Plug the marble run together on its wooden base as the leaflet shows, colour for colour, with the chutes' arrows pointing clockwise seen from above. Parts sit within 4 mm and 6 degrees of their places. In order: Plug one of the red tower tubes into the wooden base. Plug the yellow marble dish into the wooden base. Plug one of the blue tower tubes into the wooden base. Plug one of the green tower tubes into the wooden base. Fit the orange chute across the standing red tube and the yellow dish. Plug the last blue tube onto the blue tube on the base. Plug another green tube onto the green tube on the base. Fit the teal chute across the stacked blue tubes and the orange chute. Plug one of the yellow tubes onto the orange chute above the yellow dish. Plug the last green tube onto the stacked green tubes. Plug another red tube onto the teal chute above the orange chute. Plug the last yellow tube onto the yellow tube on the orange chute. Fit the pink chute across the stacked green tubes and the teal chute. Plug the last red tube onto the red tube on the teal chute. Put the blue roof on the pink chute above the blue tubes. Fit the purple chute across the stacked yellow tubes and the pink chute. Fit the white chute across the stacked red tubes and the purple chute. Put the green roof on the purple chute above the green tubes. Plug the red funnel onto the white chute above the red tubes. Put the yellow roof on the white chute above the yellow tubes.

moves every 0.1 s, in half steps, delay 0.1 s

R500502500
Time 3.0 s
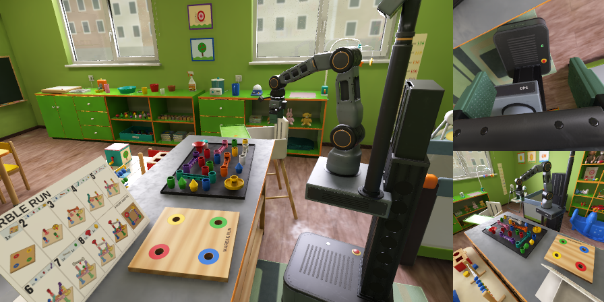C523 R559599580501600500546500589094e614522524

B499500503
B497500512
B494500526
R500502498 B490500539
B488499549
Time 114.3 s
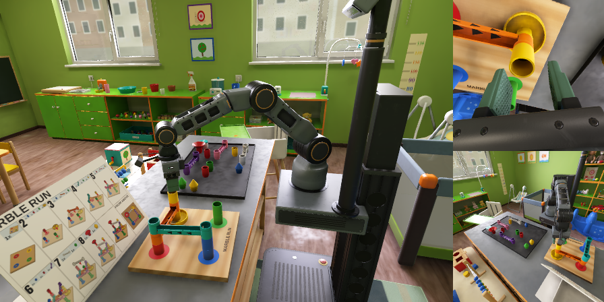C523 R445614449500600500470500595048e523544471

R526508601500492500500
R526520601500492500500
R525526599502492500500
R525530599502492500500
R525530599500492500500
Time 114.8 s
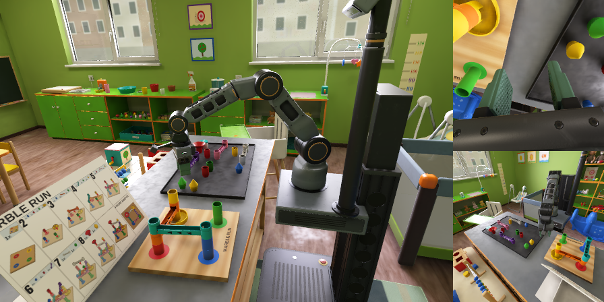C523 R451615475500600500463500593048e530537482

R525530599500494500500
R525530599502494500500
R525532597502492500500
R525532599500492500500
R525532597500492500500
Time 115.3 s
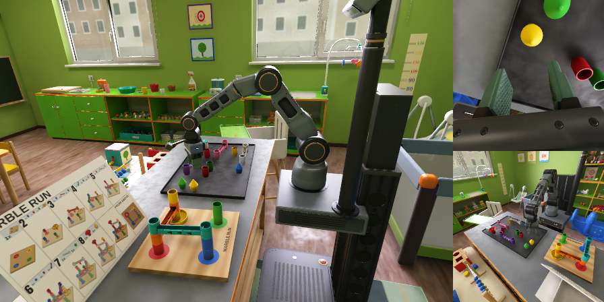C523 R458622502500600500456500590048e532535492

R525530599502492500500
R525530597502494501500
R526530594500494502500
R525530591500492500500
R520526579502494500500
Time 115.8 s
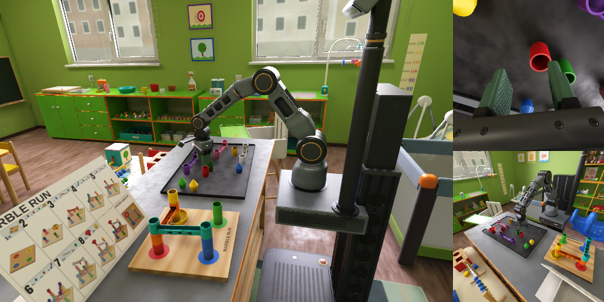C523 R465630528500600499450500587048e532537503

R516522564502496500500
R511514545
R507510529
R504506516
hold
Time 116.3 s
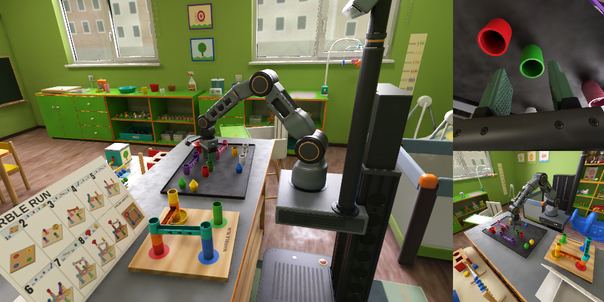C523 R469635544500600500447500585048e531540511

hold
hold
hold
R500516500
R500530500
R500542500
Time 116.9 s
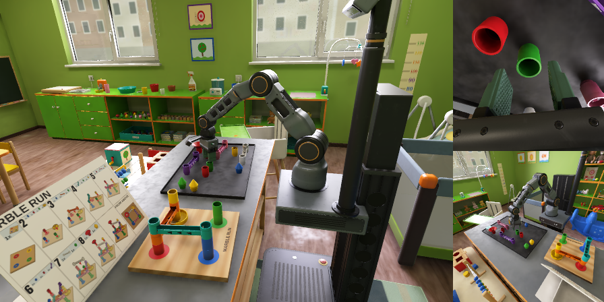C523 R470635545500600500447500585048e531541511

R500546498
R500540498
R500530500
hold
R500506500
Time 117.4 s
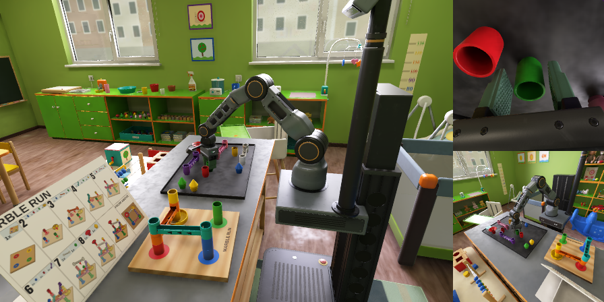C523 R469645545500600500447500585048e527545513

R500502500
R500502500500500500460
R500502500500500500460
R500502500500500500460
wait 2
R500502500500500500461
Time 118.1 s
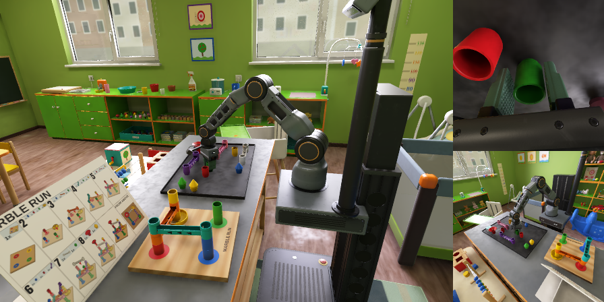C523 R469647545500600500447500585035e527545513

hold
hold
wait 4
R500480500
R501456498
R502434485
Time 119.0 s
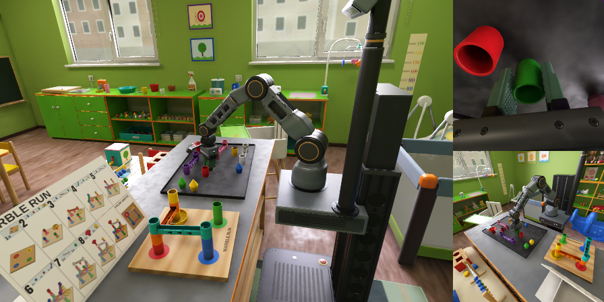C523 R469643545500600500447500585033e528544513

R504422468
R507432438
R511452413
R512468400
R514478393
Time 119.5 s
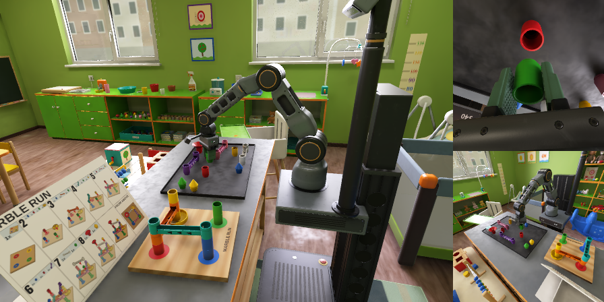C523 R472626529500600501447499585033e537534503

R515486391
R514490391
R514490391
R515492389
R515492389
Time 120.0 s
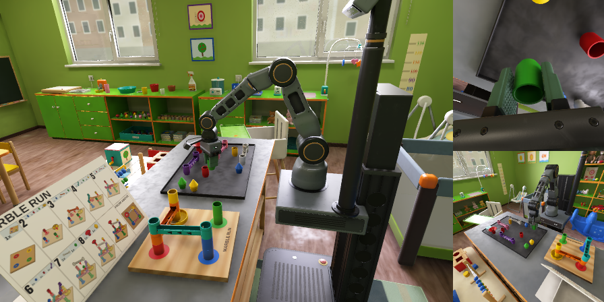C523 R476622500500600501447499585033e545528491

R514492391
R514492391
R513492389
R514494391
R514494391
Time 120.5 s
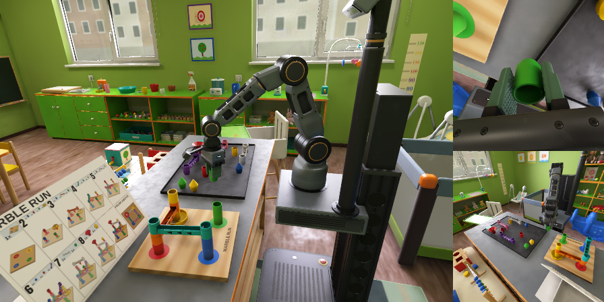C523 R480619470500600501447499585033e550526482

R514496391
R513500396
R512506408
R508510428
R506516451
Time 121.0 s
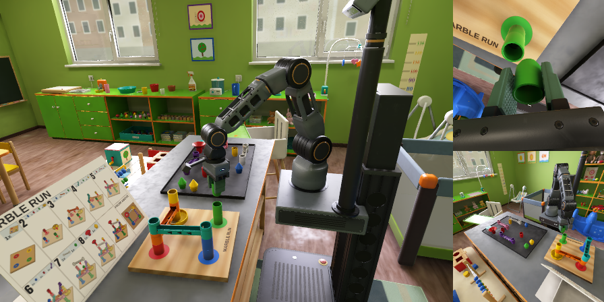C523 R483618445499600501447499585033e550527474

R503520470
hold
R500506498
hold
hold
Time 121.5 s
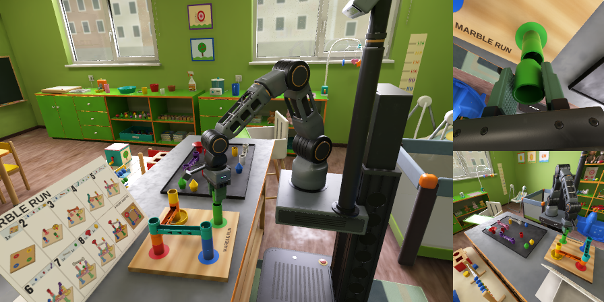C523 R484621438499600500447500585033e548528471

hold
hold
R498502500
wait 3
R497504505
R494506508
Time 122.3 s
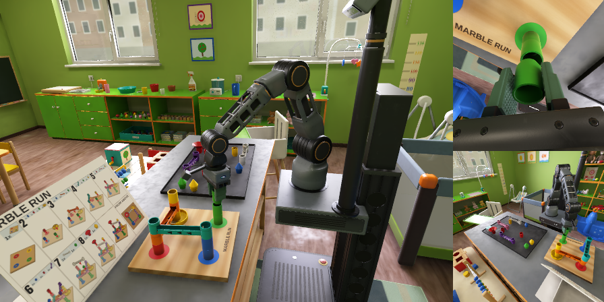C523 R484621438499600500447500585033e547528471

R495510505
R498512500
R500516500
R500518500
R500518500
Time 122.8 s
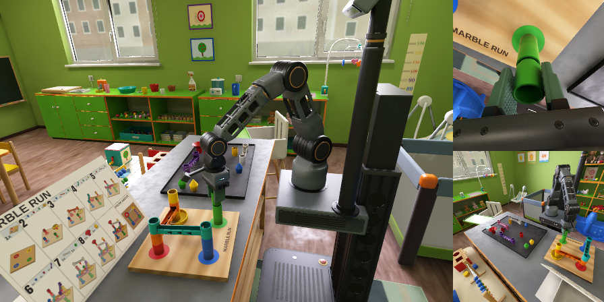C523 R483624439500600500447500585033e546529471

R500518500
R500512502
hold
hold
hold
R500502500500500498515
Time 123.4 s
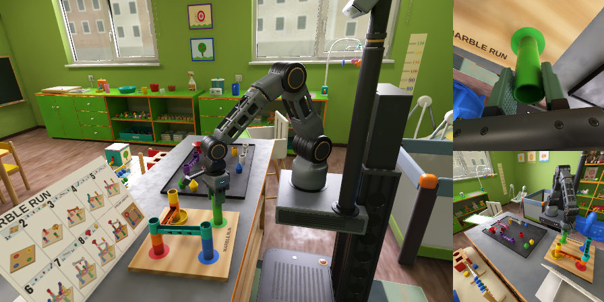C523 R483626439499600500447500585033e545530470

hold
hold
R500502500
hold
hold
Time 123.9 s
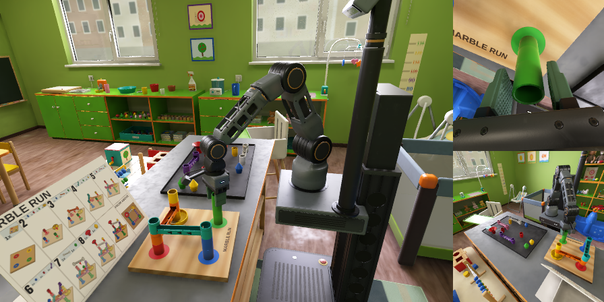C523 R483626439500600500447500585045e545530470

hold
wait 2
R500480500
R499458502
R498438515500504502500
R492432535499510502500
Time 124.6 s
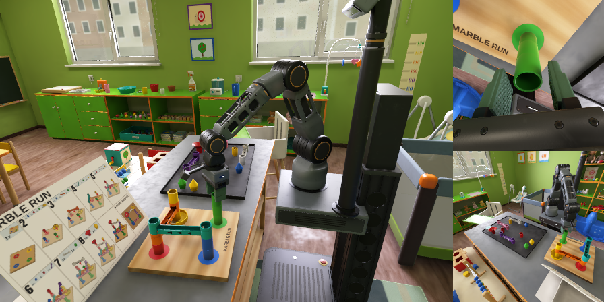C523 R483621439500600500447500585048e547529471

R486456567497518503500
R481488594497526505500
R477512605499530504500
R477524605499530504500
R477530603500530506500
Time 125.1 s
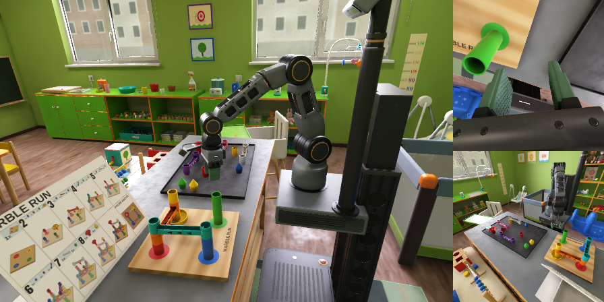C523 R478613461496600498467500594048e552525479

R479534602500530506500
R479534604500530506500
R479534604501530506500
R479536602501532506500
R479536602501532506500
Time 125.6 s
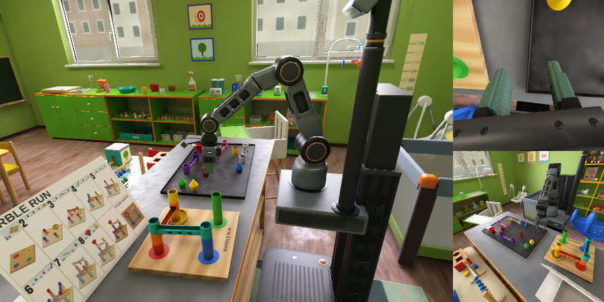C523 R473621489490600499495500600048e548526486

R479536602501530506500
R479536602501530506500
R479534602501530506500
R479532596501528506500
R482528585503526505500
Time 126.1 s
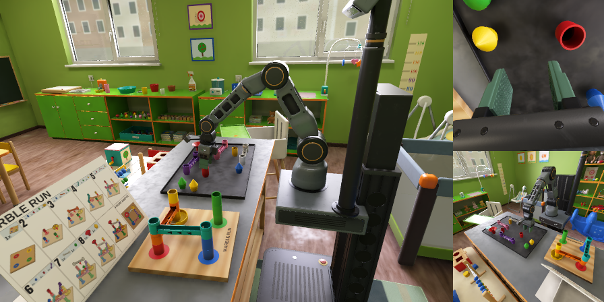C523 R467630517486599503523501597048e540531496

R486524567503520503500
R490520548502510501500
R492514533500504502500
R496508517
hold
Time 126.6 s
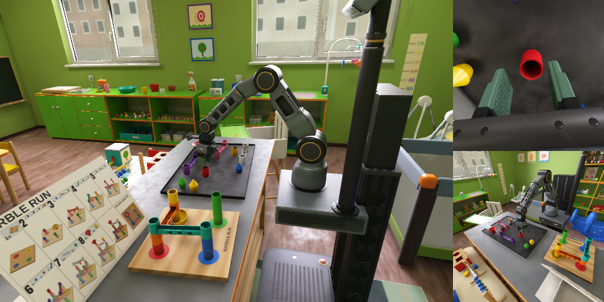C523 R464634531484599506535500594048e534535503

hold
hold
hold
R500516500
R500532500
R500544500
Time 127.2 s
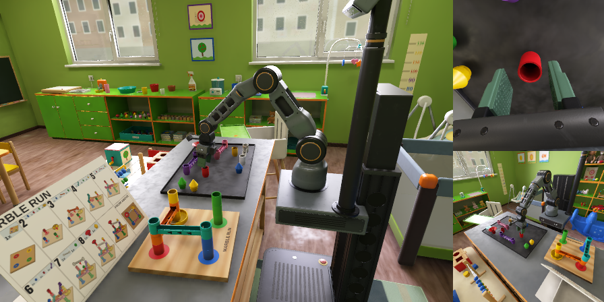C523 R464636531483598506535500594048e534536504

R500546500
R502542500
R500530500
R500516500
hold
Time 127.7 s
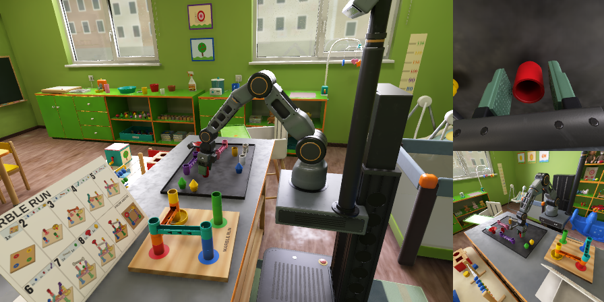C523 R464646531484598506535500594048e529540506

hold
R500502500500500500460
R500502500500500500460
R500502500500500500460
hold
R500502500500500500460
R500502500500500500467
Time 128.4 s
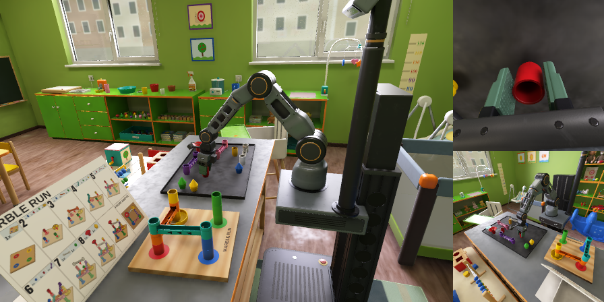C523 R464646531484598506535500594033e529540506

hold
hold
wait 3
R500482500
R500460500
R500434498
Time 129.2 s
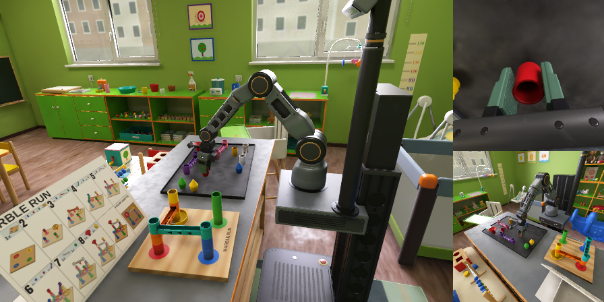C523 R464643531484598506535500594032e529540505

R498416492
R492416467500492500500
R484428438500486500500
R481446418500484500500
R479460408500482500500
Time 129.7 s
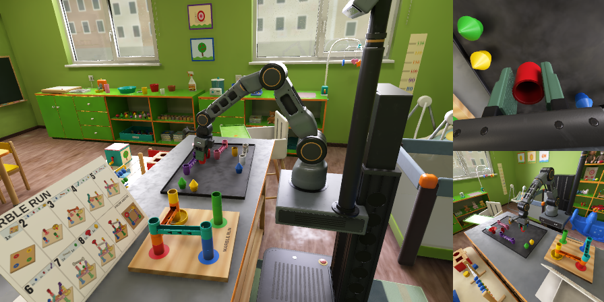C523 R462622522483598505529500596032e539532499

R477470403500482498500
R477478401500482498500
R476482399498482500500
R476482399498482500500
R478484398500482500500
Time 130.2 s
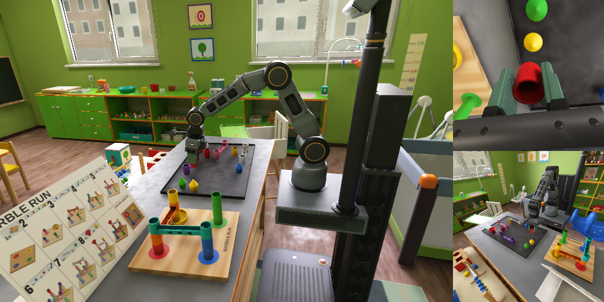C523 R456615497483599503513500599032e540530490

R478486398500482500500
R477486401498482500500
R476486399498482500500
R478484398500482500500
R478484398500482500500
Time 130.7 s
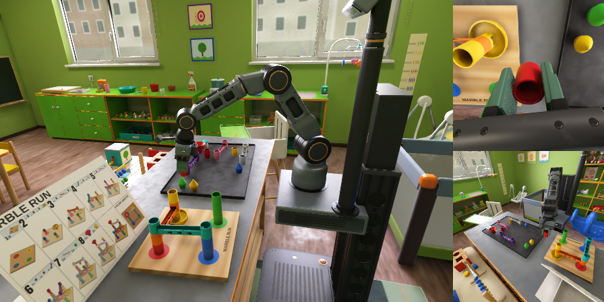C523 R449610467483599499495500600032e536532481

R477484401498482500500
R476486399498482500500
R479486400500482500500
R479486400500482500500
R478490398498482500500
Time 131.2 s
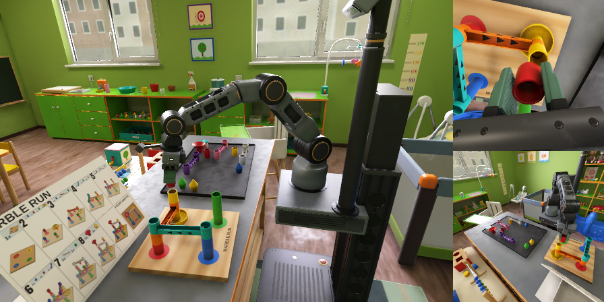C523 R443605439483599497478499597032e530539470

R478494398498482500500
R479500402498482500500
R479508408500484502500
R483520424500486502500
R488530445498488500500
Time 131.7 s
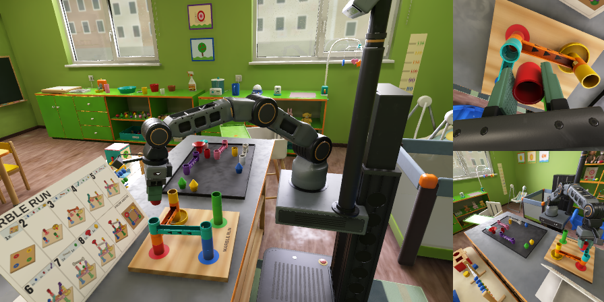C523 R437604412484599494462499593032e520554457

R493532471
R497528488
R500516498
hold
hold
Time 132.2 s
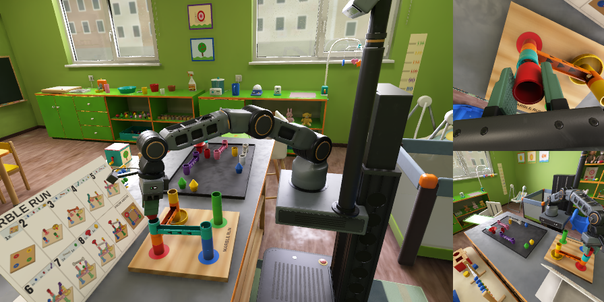C523 R436610406484598493459500591032e517562452

hold
R503504497
R505504495
R503508495
R502512500
R500516502
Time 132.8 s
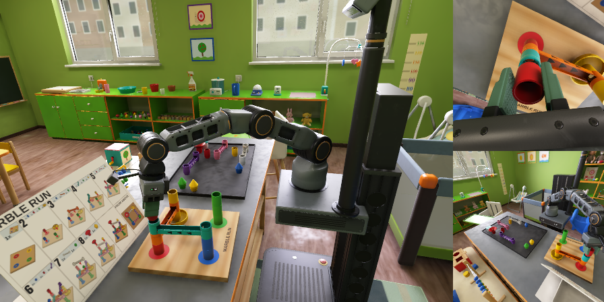C523 R436611405484598492459500591032e517562452

R500516500
R500518500
R500518500
R500512502
hold
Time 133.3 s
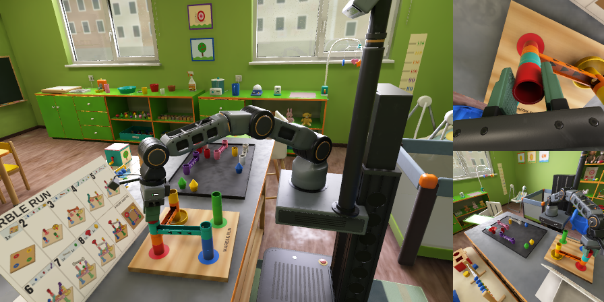C523 R436615405484598492459500591032e517562452

hold
hold
R500502500500500500516
R500500500
hold
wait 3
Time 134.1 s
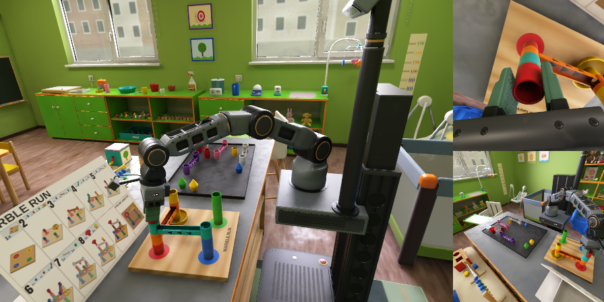C523 R436615406484598492459500591032e517562452

hold
hold
hold
hold
R504482501
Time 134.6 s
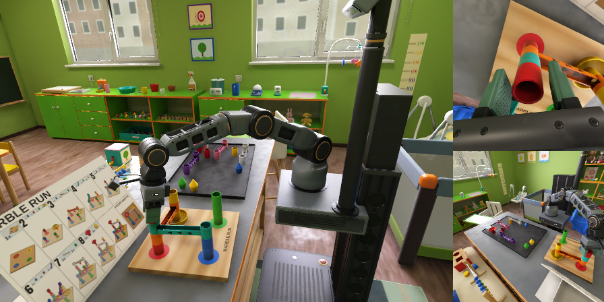C523 R436615406484598492459500591048e517562452

R510462508
R521450532
R527452559501500498500
R533470582501502498500
R537494596501502498500
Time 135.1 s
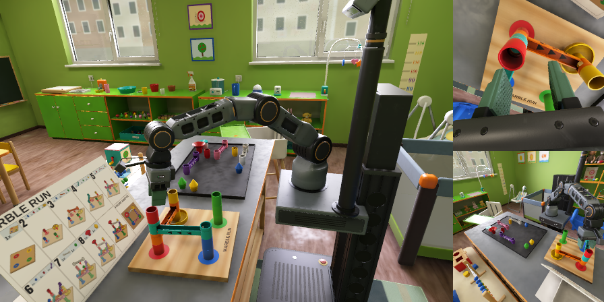C523 R441604415485599493459500591048e522552456

R536508602501502498500
R536514602501502498500
R536518600501502496500
R536520600503502495500
R534522601503502497500
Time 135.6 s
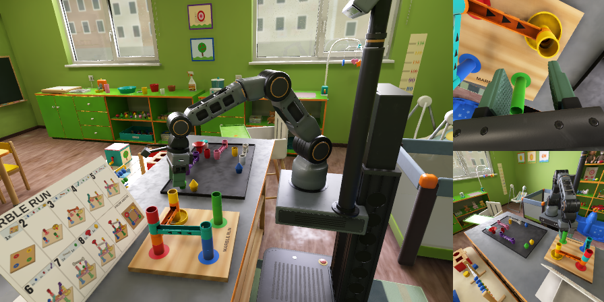C523 R451607442487599494461501592048e533536470

R534522601501504498500
R534520603501504498500
R534520601501502498500
R536522600503502495500
R536522600
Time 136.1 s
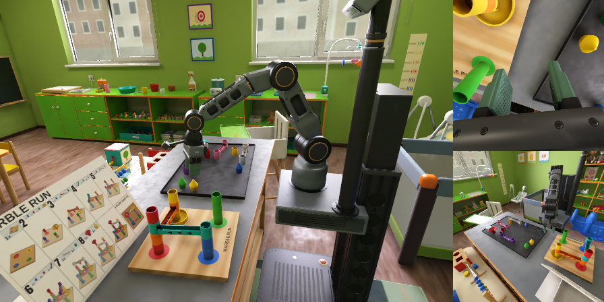C523 R460612467489599495463500593048e541529481

R534520603501502498500
R534520603501502498500
R534520601503502497500
R534522601503502497500
R534522601501502498500
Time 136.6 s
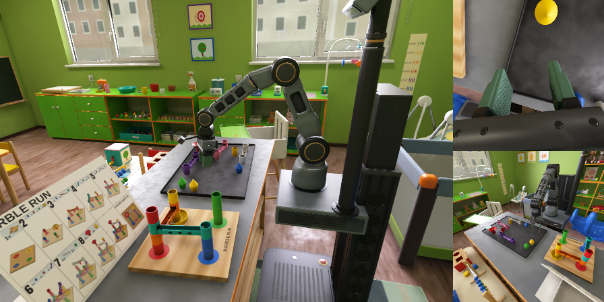C523 R470618498492600497464500593048e546527489

R534520603501502498500
R536520602503502495500
R536522602
R534522601501504498500
R534522601501504498500
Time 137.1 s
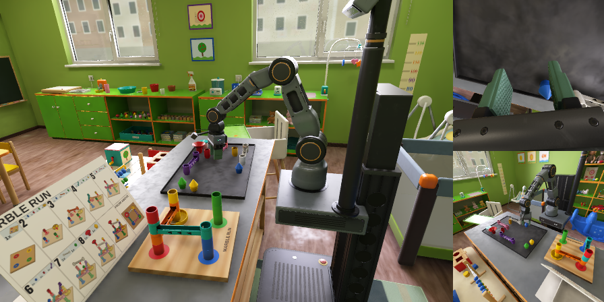C523 R480623526494600497466501594048e547528498

R533522603503502497500
R533522603503502497500
R534520601501502498500
R534522601501502498500
R534522603503502497500
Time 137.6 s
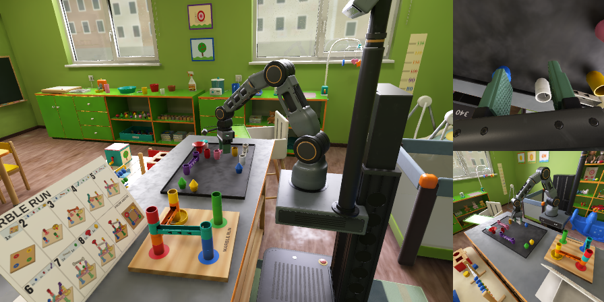C523 R490628553496600498468501595048e546531510

R534522603503502495500
R534520599
R531520595501502498500
R527518582
R523516566501502498500
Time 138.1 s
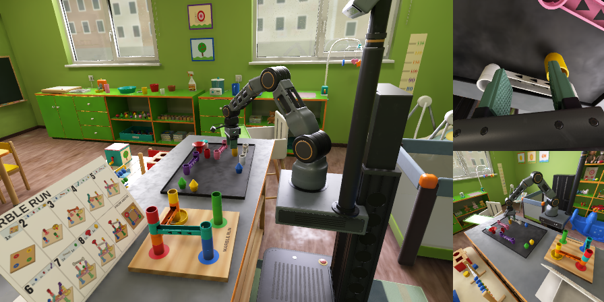C523 R499633580499600499470501595048e545539524

R516512547
R510508532
R504506516
R499504504
hold
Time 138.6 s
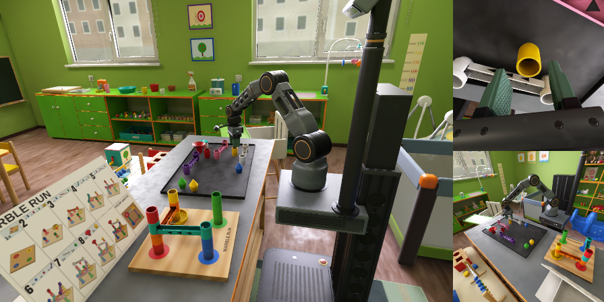C523 R503635590500600499471501596048e544544531

hold
R500502500
hold
hold
R502502500
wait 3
R500514498
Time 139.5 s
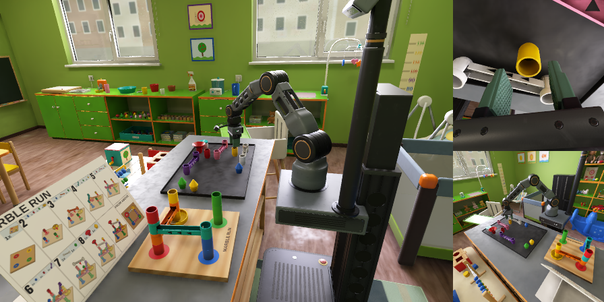C523 R503635590500600500471500596048e545543531

R501530498
R502542500
R502546500
R500540500
R500530500
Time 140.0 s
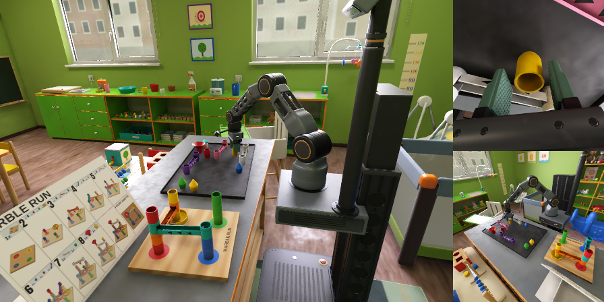C523 R503644589500600500471501596048e543546533

R500516500
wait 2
R500502500500500500460
R500502500500500500460
R500502500500500500460
hold
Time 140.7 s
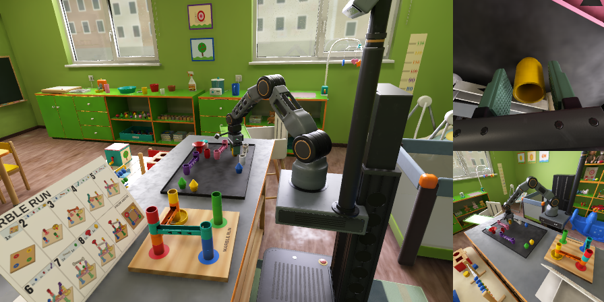C523 R503647589500600500471500596046e542548535

R500502500500500500460
R500502500500500500466
hold
hold
R500482500
R497460495
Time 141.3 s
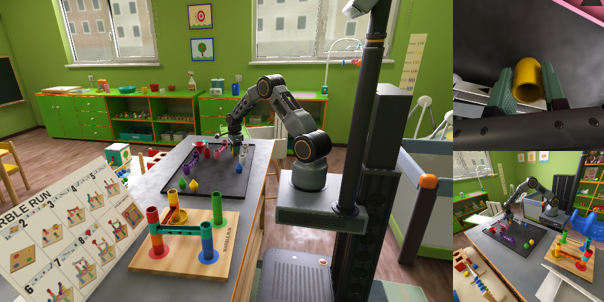C523 R503647589500600500471500596033e542548535

R488448470
R474448440
R465456420
R463468410500500500500
R461474405
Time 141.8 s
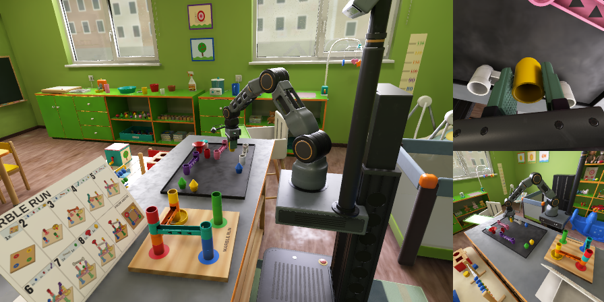C523 R498634578500600500471500596033e544539525

R459478403
R459480403
R459482403
R459482403
R459482403
